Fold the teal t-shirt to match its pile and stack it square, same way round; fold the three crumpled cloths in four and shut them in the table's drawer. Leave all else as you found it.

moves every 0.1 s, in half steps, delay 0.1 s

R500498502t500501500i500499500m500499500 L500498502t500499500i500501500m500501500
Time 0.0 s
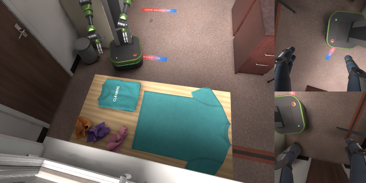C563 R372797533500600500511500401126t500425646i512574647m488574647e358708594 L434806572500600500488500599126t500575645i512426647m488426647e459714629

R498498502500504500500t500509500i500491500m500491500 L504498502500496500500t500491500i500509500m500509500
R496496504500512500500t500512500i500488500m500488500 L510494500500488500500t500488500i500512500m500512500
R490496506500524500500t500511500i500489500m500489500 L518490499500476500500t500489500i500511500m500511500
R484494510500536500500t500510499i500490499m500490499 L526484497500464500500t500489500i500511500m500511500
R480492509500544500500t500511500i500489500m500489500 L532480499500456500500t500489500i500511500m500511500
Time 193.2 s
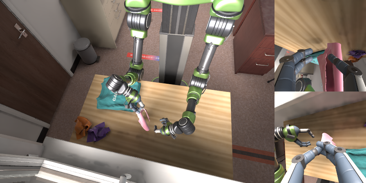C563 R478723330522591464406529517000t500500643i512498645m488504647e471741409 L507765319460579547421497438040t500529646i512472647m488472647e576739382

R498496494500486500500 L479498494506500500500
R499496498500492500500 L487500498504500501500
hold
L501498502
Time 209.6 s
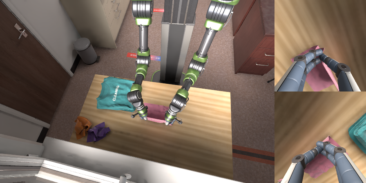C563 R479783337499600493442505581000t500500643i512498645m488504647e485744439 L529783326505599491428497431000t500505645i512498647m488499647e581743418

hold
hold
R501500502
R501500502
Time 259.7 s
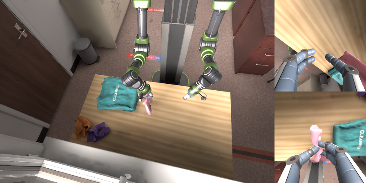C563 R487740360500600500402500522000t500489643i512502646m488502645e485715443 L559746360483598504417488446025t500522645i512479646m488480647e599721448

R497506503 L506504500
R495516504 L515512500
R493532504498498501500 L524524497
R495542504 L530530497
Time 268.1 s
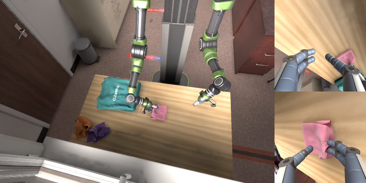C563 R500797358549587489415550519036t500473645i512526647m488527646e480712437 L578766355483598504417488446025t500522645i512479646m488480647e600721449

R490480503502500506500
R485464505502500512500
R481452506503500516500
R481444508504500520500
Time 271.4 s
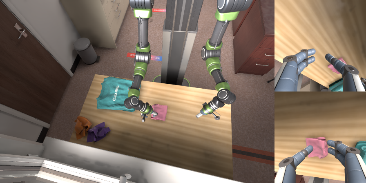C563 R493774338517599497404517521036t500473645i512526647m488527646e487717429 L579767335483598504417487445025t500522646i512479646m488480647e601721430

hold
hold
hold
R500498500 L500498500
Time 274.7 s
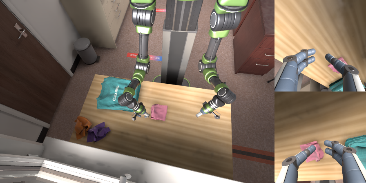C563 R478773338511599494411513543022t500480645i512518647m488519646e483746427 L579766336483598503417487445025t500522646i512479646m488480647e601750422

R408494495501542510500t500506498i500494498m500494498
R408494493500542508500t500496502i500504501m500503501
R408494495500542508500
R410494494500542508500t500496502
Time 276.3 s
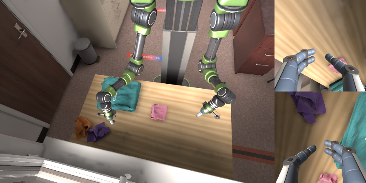C563 R423775334499600498485501599020t500481645i512518647m488518646e469741421 L579766336483598503417487445025t500522645i512479646m488480647e601750422

R430514498502542499500
R433522500500542500500
R435528501500542500500
R440532502500542500500
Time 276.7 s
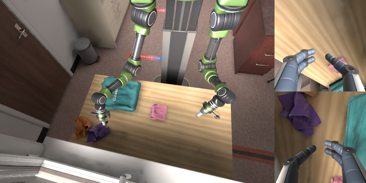C563 R411777334500600500510500600020t500481645i512518647m488518646e464738419 L579766336483598503417487445025t500522646i512479646m488480647e601750422

R440532502501544502500
R442534501499542502500
R450528501499536502500
R460522500499528502500
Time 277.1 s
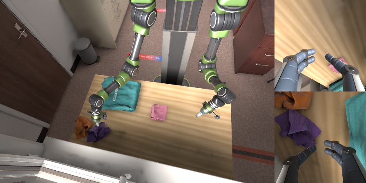C563 R401783334501600501534499594020t500481645i512518647m488518646e461736417 L579766336483598503417487445025t500522646i512479646m488480647e601750422

R477512501
R490504503500508500500
R499498502
hold
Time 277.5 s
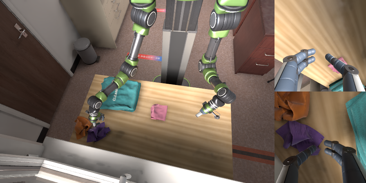C563 R395786334500600500545500589020t500481645i512518647m488518646e459735416 L579766336483598503417487445025t500522646i512479646m488480647e601750422

hold
R500506500i500499500
R499516496500502500500t500504499i500496499m500498500
R496530493t500501500i500498500
R493540492501504502500t500504499i500496499m500497499
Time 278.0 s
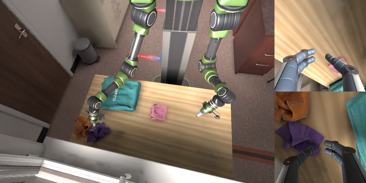C563 R395787334500600500546500589019t500482645i512517647m488518646e459735415 L579766336483598503417487445025t500522646i512479646m488480647e601750422

R493548492t500499500i500501500m500499500
R493548492498504501500i500501500
R495540491498504501500t500499501
R496530493
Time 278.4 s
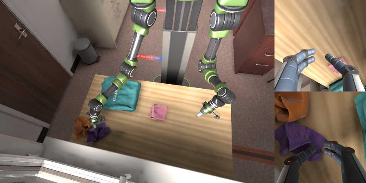C563 R394795332500600501548499588016t500483645i512516646m488516646e458733413 L579766336483598503417487445025t500522645i512479646m488480647e601750422

R497518497
hold
hold
hold
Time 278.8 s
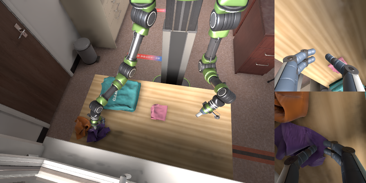C563 R393799331500600500549500587016t500483646i512516646m488516646e457732412 L579766336483598503417487445025t500522646i512479646m488480647e601750422

R502500501
R504516501
R507534502
R507534502
R504524501
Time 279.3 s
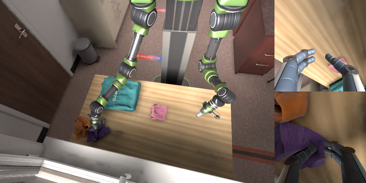C563 R393802331500600500549500587016t500483646i512516646m488516646e457732412 L579766336483598503417487445025t500522645i512479646m488480647e601750422

R502512501
R502508501
R502508501
hold
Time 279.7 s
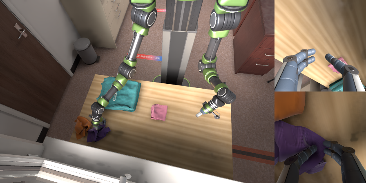C563 R394805331500600500549500587016t500483646i512516646m488516646e456731412 L579766336483598503417487445025t500522646i512479646m488480647e601750422

Rt500499500
hold
Rm500501501
Ri500500501
hold
Rt500498501
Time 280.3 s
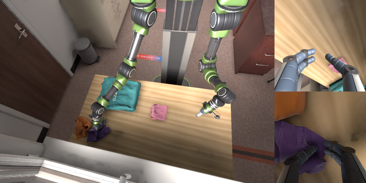C563 R393805331500600500549500587016t500483645i512516646m488516646e456731411 L579766336483598503417487445025t500522646i512479646m488480647e601750422

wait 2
Rt500504500i500495500m500495500
Rt500505500
R503506503t500505500i500495500m500495500
Rt500505500i500495500m500495500
Rt500505500i500496500m500496500
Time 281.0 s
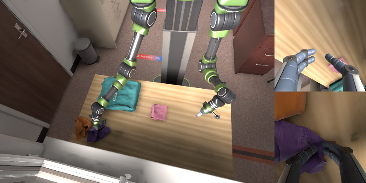C563 R393805330499600500549500587008t500487645i512512646m488512646e456731411 L579766336483598503417487445025t500522646i512479646m488480647e601750422

Rt500505500i500496500m500496500
Rt500504500i500496500m500496500
Rt500504500i500496500m500496500
Rt500505500i500496500m500496500
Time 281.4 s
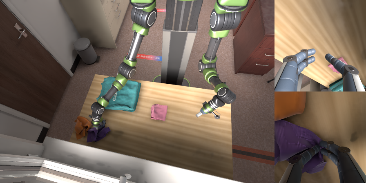C563 R394805330500600500549501587000t500492645i512507646m488507646e456731411 L579766336483598503417487445025t500522646i512479646m488480647e601750422

Rt500501500i500495500m500495500
Ri500495500m500495500
Rt500502499i500498499m500498499
R501506504t500514494i500491496m500491496
R501506504t500525486i500483490m500483490
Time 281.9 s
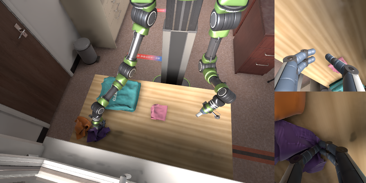C563 R394805331499600500549501587000t500492646i512505647m488505647e456731411 L579766336483598503417487445025t500522645i512479646m488480647e601750422

Rt500532479i500476486m500476486
Rt500529480
Rt500526482
Rm500479488
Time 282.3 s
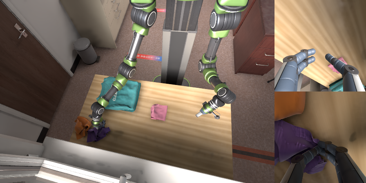C563 R394805331500600500549500587000t500497644i512502645m488502645e456731411 L579766336483598503417487445025t500522646i512479646m488480647e601750422

R503504503
R503506503
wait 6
R503492503500498500500
R503478503502496499500
R504456501502492499500
R506438498500488500500i500479488
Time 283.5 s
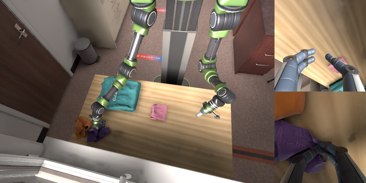C563 R394805331500600500548500588000t500497644i512502645m488502645e457732412 L579766336483598503417487445025t500522645i512479646m488480647e601750422

R508426498498486501500
R510424497498484499500
R513424494496478501500
R515424489492472502500
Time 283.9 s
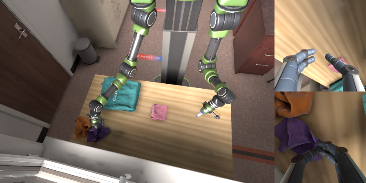C563 R395794330500600499542501591000t500497644i512502645m488501645e457733413 L579766336483598503417487445025t500522645i512479646m488480647e601750422

R517426488489468504500
R519424486487468504500
R517426488487468504500
R517428488489470504500
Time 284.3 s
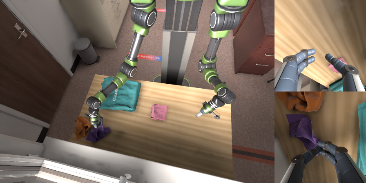C563 R397782328498600494526506596000t500497644i512502645m488501645e458734414 L579766336483598503417487445025t500522645i512479646m488480647e601750422

R516438491490474503500
R512450492492478502500
R509470495
hold
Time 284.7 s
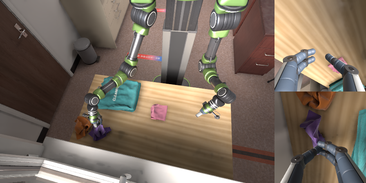C563 R400771326498599488510512599000t500497644i512502645m488501645e458734415 L579766336483598503417487445025t500522646i512479646m488480647e601750422

hold
hold
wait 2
R511480501497496503500
R519460500495490504500
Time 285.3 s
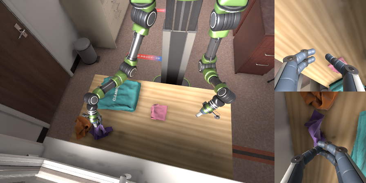C563 R400770325498599487507513599000t500497644i512502645m488501645e458734414 L579766336483598503417487445025t500522645i512479646m488480647e601750422

R534432496490482507500
R544412495488476508500
R552398492485472511500
R552392492485470511500
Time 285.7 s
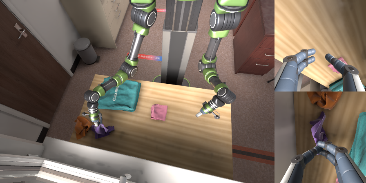C563 R404761324496598482499518598000t500497644i512502645m488501645e459735415 L579766336483598503417487445025t500522646i512479646m488480647e601750422

R555390494484470509500
R556394493484472509500
R572406495486474510500t500521485i500482489m500482489
R586422494488476510500
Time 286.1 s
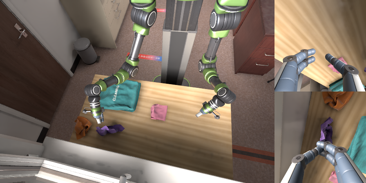C563 R413743323494596472481526595000t500501642i512499644m488499644e460735415 L579766336483598503417487445025t500522646i512479646m488480647e601750422

R599432497491476511500t500511494i500491495m500492495
R604436497490478509500m500491495
R604438497493478511500t500512493
R604438497492478509500i500489495
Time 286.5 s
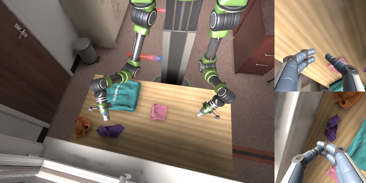C563 R428731321492593465467530589000t500501642i512500645m488500645e465736414 L579766336483598503417487445025t500522646i512479646m488480647e601750422

R602440498492478509500t500509494i500493496m500493496
R605446501492480509500t500505497i500496498m500496498
R609462506496484507500t500501499i500499499m500499499
R615478513497488505500t500499500i500501500m500501500
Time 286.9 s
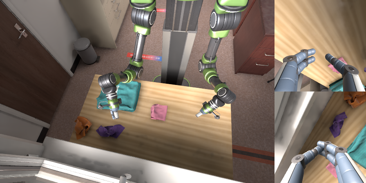C563 R445721321491591460454532583000t500500642i512501645m488501645e470737412 L579766336483598503417487445025t500522646i512479646m488480647e601750422

R618490516499492502500t500496501i500503501m500503501
R620494517501492502500t500496501
R619494518501492502500m500503501
R619496518501492504500
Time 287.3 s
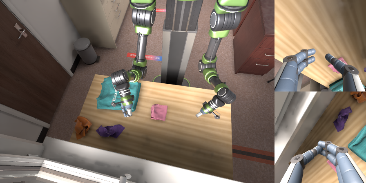C563 R464718322491590458449532580000t500498642i512503645m488502645e478739413 L579766336483598503417487445025t500522646i512479646m488480647e601750422

R617496521501494502500t500496501i500503501
R616498525501496502500m500503501
R616500531
R614502536500498500500t500496501m500504501
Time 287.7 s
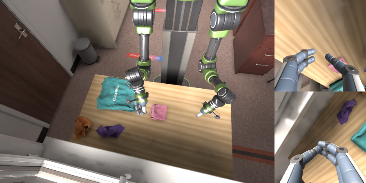C563 R483718325491590458445530578000t500498642i512502645m488502645e487741414 L579766336483598503417487445025t500522646i512479646m488480647e601750422

R615504540i500504501
R608504540t500496501
R594504534
R573502528t500495501i500504502m500505502
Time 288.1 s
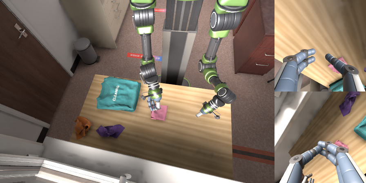C563 R502718331491590458444530578000t500497642i512503645m488502645e495743418 L579766336483598503417487445025t500522646i512479646m488480647e601750422

R545502518
hold
Rt500504499i500497499m500497499
Rt500516492i500487493m500487493
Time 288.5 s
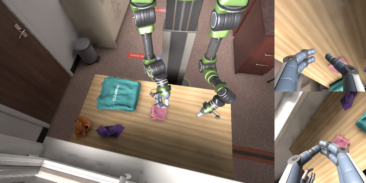C563 R512719334491590458444530578000t500493643i512506647m488507646e499744421 L579766336483598503417487445025t500522645i512479646m488480647e601750422

Rt500494503i500501501m500501501
R499498502t500494504m500503502
B500504500
Rt500499501i500501500 B500514500
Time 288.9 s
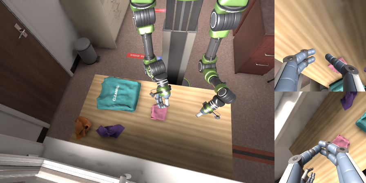C563 R512719335491591459444530578000t500493644i512505647m488505646e499744421 L579766336483598503417487445025t500522646i512479646m488480647e601750422

Rt500502500m500499500 B500529499
Rt500509495i500490496m500491496 B499543499
Rt500519488i500482491m500482491 B499553499
Rt500525483i500477487m500478487 B499557499
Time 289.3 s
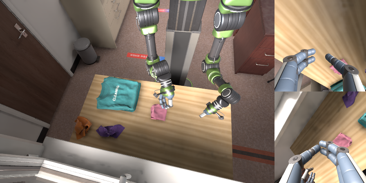C563 R520719333492591458445530578000t500494644i512504646m488505646e509744419 L587766334483599503417488445025t500522646i512479646m488480647e611750420

Rt500517489i500484491m500485491 B500556499
Rt500509495i500491495m500492495 B499548499
Rt500502499i500496498m500497499 B499536499
Rt500496502i500501501m500502501 B499521499
